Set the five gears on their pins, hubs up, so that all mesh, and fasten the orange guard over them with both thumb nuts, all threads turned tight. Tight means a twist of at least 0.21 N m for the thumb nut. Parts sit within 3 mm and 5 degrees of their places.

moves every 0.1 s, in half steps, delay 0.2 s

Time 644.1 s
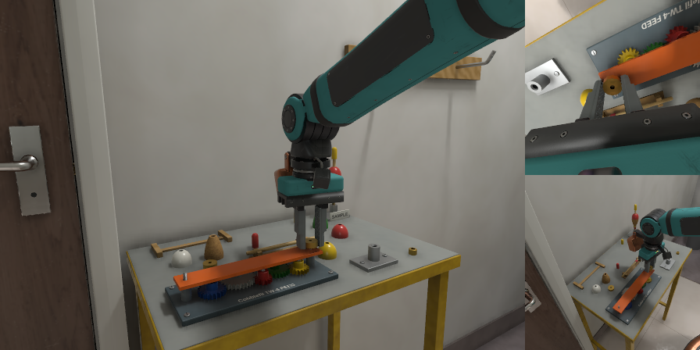C511 R520564403500600500401500490026

R500498498502642500500
R500498498500642500500
R500498498500642500500
R500498498500642500500
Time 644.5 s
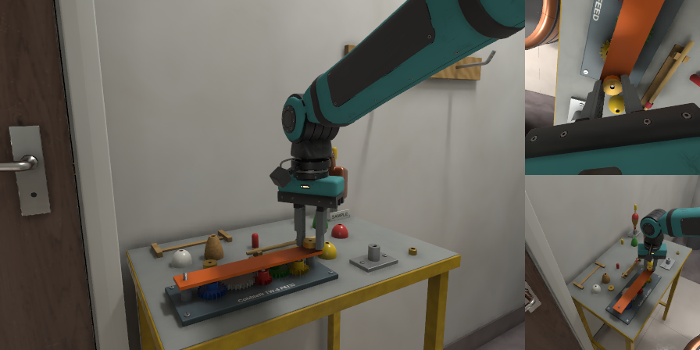C511 R520564403500600500432500573026

R500498498500644500500
R500498498500644500500
R500498498500642500500
R500498498500642500500
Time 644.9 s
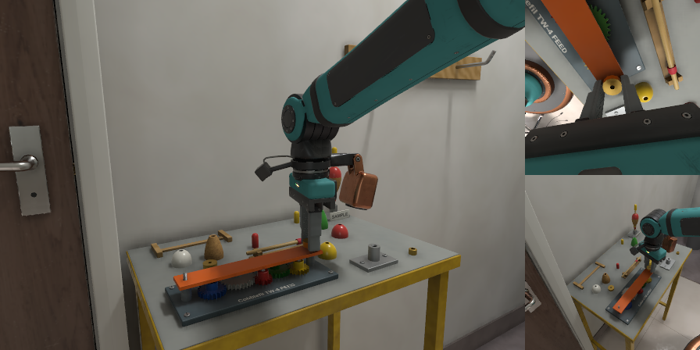C511 R520564403500600500498500600026

R500498498502642500500
R500498498502618500500
R500498498502574500500
R500498498500534500500
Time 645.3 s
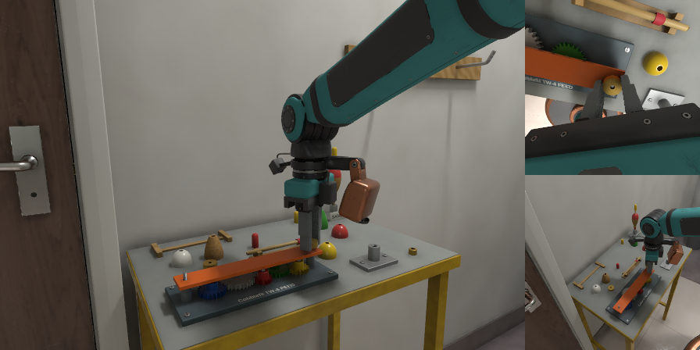C511 R520564403501600500569500572026

hold
hold
hold
R500498498500502500510
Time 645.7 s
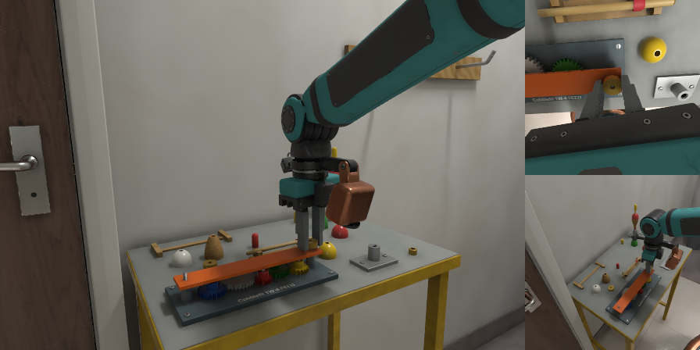C511 R520564403500600500579500561026

hold
hold
hold
R500496498500492500500
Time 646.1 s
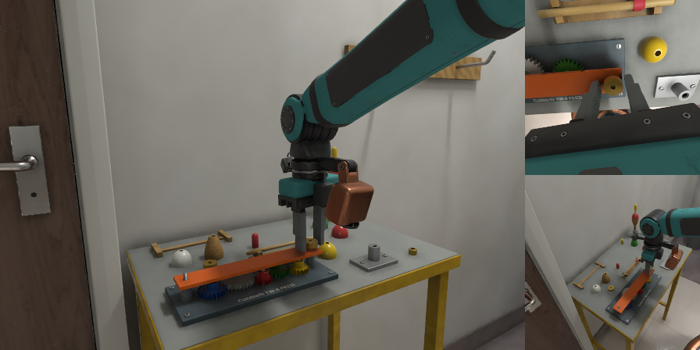C511 R520564403501600500580500560036

R500496498500454500500
R502496498500410500500
R502498498500376500500
R502498498500364500500
R502498498500360500500
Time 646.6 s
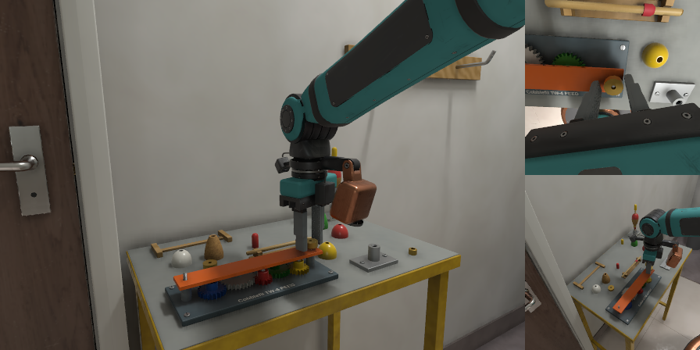C511 R520564403501600500557500582036

R502498500500360500500
R502498500500358500500
R500498498500358500500
R500496498500358500500
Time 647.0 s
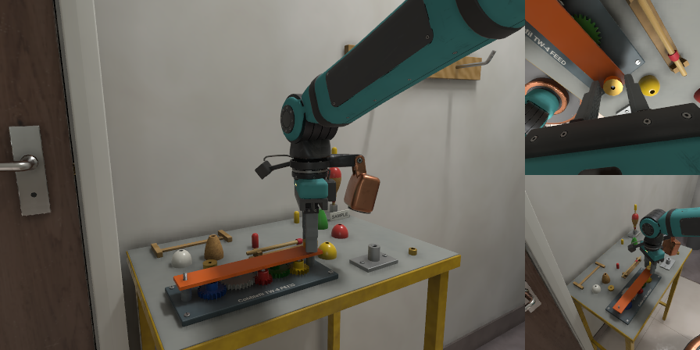C511 R520564403501600500480500598036

R500496498500360500500
R502496498500360500500
R502498498500360502500
R502498498500360502500
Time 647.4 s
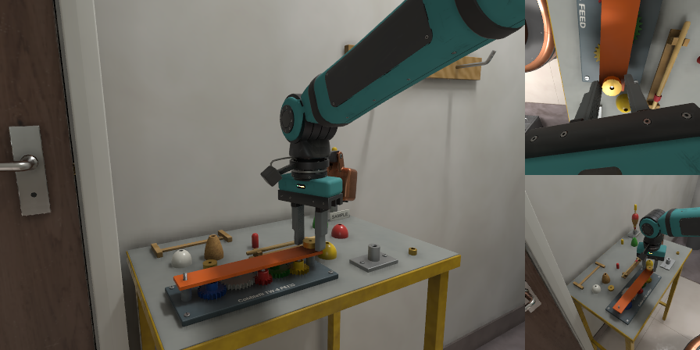C511 R520564403501600500415501552036

R502498498500360500500
R502498498500358500500
R502498498500358500500
R502498500500358500500
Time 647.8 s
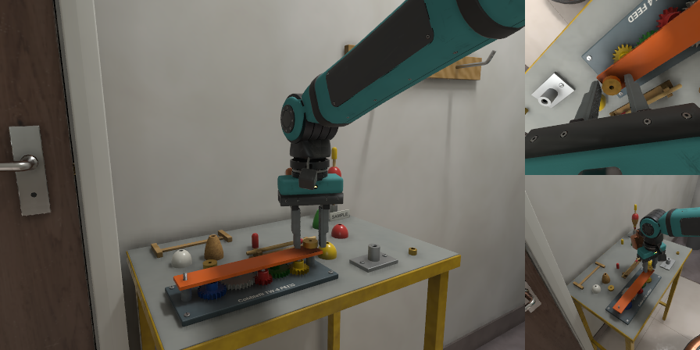C511 R520564403501600500404501473036

R502496500500360500500
R502496498498360500500
R502496498498360500500
R502498498498358500500
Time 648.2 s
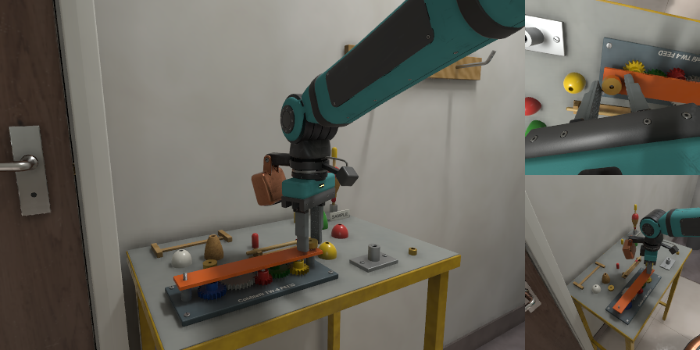C511 R520564403501600500464501407036

R500498500500358500500
R500498498500358500500
R500498498500360500500
R502498498498360500500
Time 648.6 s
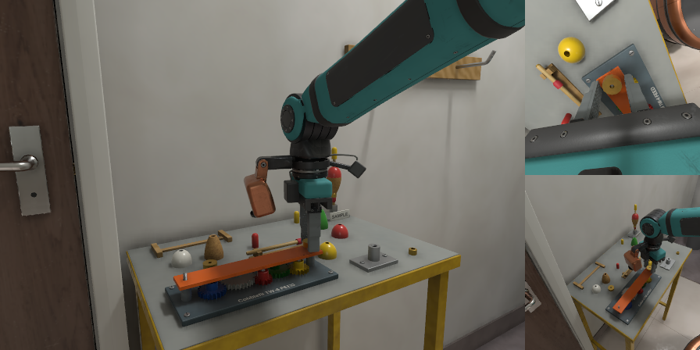C511 R520564403501600500544500410036

R502498500498360500500
R502498500500360500500
R502498498500366500500
R502498498500404500500
